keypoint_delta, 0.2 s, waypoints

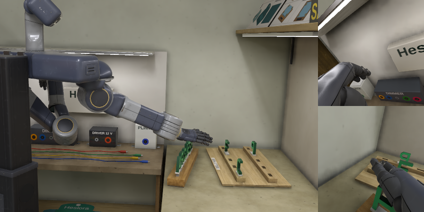R 171 532 1757, 18 83 52, 96 -27 11, 30, tips 56 104 74, 27 144 96, 4 154 102, -18 145 97, -40 123 85. L -481 280 1692, -3 92 39, 48 36 -80, 96, tips 15 12 123, 21 -106 124, 4 -106 125, -13 -107 122, -28 -104 102. Base. Camera 1462, 1 19 98, 100 -3 0

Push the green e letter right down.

R501517498502493510494496507t500500500i500499500m500499500r500500500l500500500 L503501503500499499500499499 B500500500
